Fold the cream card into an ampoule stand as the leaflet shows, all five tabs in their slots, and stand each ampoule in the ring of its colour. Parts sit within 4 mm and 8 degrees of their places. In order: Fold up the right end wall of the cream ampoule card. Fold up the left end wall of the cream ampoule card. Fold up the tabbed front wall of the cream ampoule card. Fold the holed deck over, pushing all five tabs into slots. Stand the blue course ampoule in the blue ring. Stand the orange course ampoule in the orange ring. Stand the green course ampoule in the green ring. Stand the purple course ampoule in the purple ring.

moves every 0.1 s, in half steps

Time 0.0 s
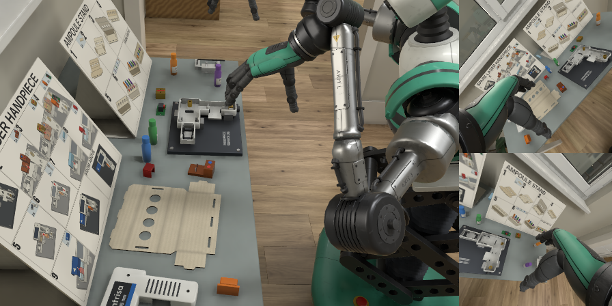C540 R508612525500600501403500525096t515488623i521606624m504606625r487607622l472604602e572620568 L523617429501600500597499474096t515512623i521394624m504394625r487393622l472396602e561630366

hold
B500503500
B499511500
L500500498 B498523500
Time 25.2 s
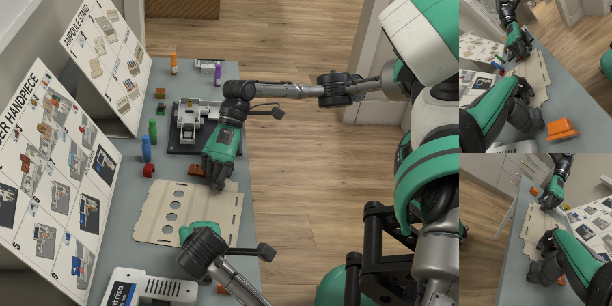C540 R508683442497599490472490405018t517524606i517570607m506544574r490540566l478539560e581659515 L501685385499599510506510401017t517476606i517430607m506456575r490460567l479461560e565650306

R497506488504500498500 L501504512
R497506484504500498500t501501500 L501504516496500498500
R499506486504500498500 L501506514496500498500
R499504490t501501501 L503506510t501499501
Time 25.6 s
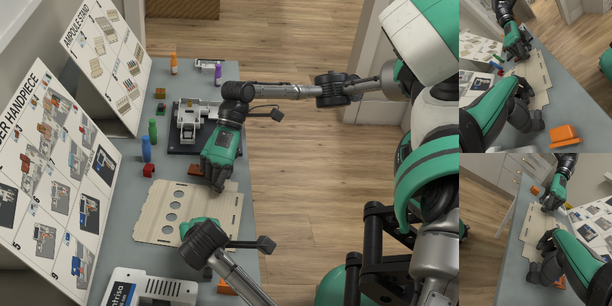C540 R507683440498600493471493404019t517523606i517569607m506544574r490540566l478539560e579659513 L501685387499600507506507400019t517478607i517430607m506456575r490460567l479461560e563650307

L503504508
R499502492504500498500 L503502508498502498500t501497499
R499500492508500497500 L503500508492500499500t502496499
R499496490514500495500t502503499 L501498508486500499500t502495498
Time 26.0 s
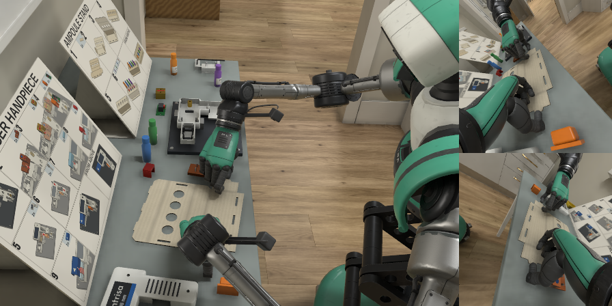C540 R507683440499600497471497404020t517522608i517569607m506544574r490540566l478539560e577658512 L502685387500600504505504400021t516479608i517430607m506456575r490460567l479461560e562650308

R501492490518500495500 L503492508480500499500t502494498
R499486490518500495500t501505498e471472488 L503486510480500499500t501495498i500501500m500500499r500500499
R499482488516500497500t501506497 L503482512484500499500t500493497i500504499m500500497r500500497l500500498
R499478486 L503480514t501491496i501506498l500500497
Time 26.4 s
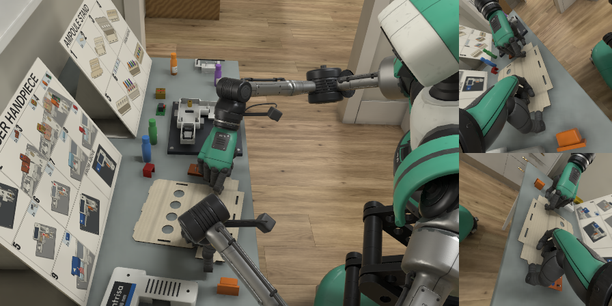C540 R507681440503600509471509405021t517521608i517569607m506544574r490540566l478539560e572653510 L501683387500600491505491401021t516480608i517432607m506456573r490460565l479461559e557650311

R501478482t501508496 L505480516t501495498i500499501m500500501r500500501l500500501
R499480482t501508496 L505482516r500500502l500500502
R501486484t501509496 L505486514t501494498
R502492502494500500500 L502492496506500500500t502494497
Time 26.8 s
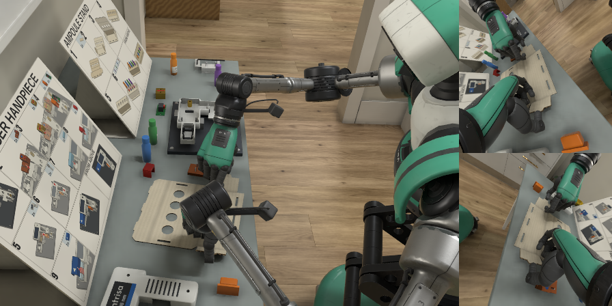C540 R507677438502599510471510405020t517522606i517569607m506544574r490540566l478539560e570651509 L502679389500599490505490401020t516479608i517431608m506456574r490460566l479461560e555650312

R504498522488500503500t502508497 L499496482508500499500t503494497
R504510532476500506500 L499500486494500500500t502497498
R504522530469500508500t500497502 L500502504478500500500t500501501
R504528522473502508500t499495503 L503514520470500498500
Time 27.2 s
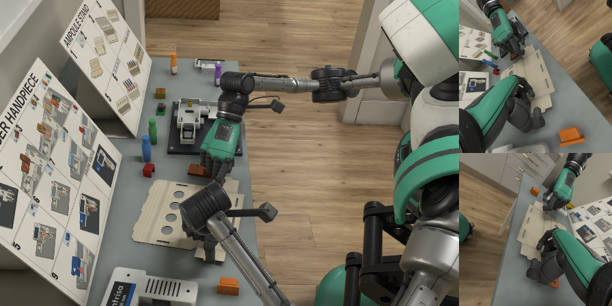C540 R508679442499600495472495404013t518530604i517570607m506544574r490540566l478539560e577656514 L502679387501599486505486401015t518474605i517431608m506456574r490460566l479461560e554649312

R501526512482502505500 L504524524472498498500t499502501
R500516500490500503500t499497501 L503526516482498499500
R500508496 L500522504492500501500
L500518500
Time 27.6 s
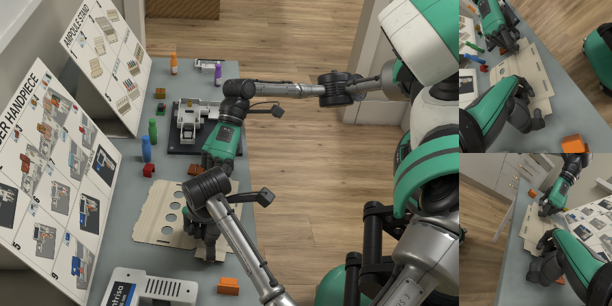C540 R508683443496599486472486405017t517525606i517569607m506544574r490540566l478539560e582659516 L502683390502596473505472404016t517475606i517431607m506456574r490460566l479461560e550651318

L500518498
hold
hold
L502516496i499496502
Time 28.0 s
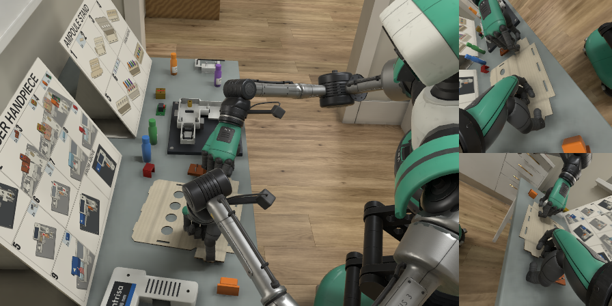C540 R508683443496599486472486405018t517524606i517569607m506544574r490540566l478539560e582659515 L502684391501597474505474404015t517475606i518433606m506456574r490460566l479461560e550652317

hold
Li499495503
hold
Li499495503
Ri500500501 Li499494503
Li499494504
Ri499500501 Li498493504
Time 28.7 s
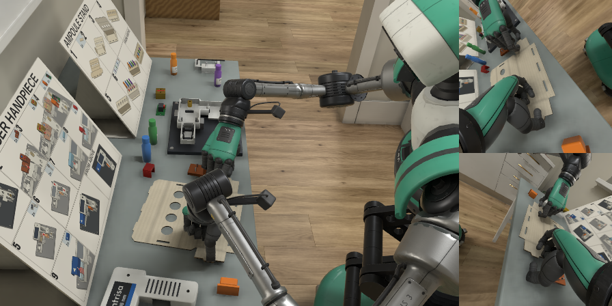C540 R508683442496599486472486405018t517524606i517569608m506544574r490540566l478539560e582659515 L502684391501597474505474403016t517475606i517433606m506456574r490460566l479461560e550652317

hold
R498502500 Li498492504
hold
R496504500 Li498492505
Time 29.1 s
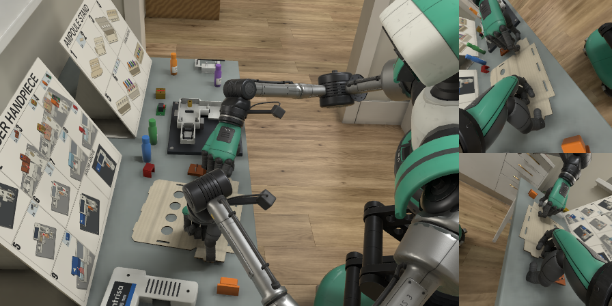C540 R508683442496599486472486405018t517524606i517569608m506544574r490540566l478539560e582659515 L502684391501597474505474404016t517475606i517432606m506456574r490460566l479461560e550652317

Li498491505
hold
Ri500501500 Li498491505
Li498490505
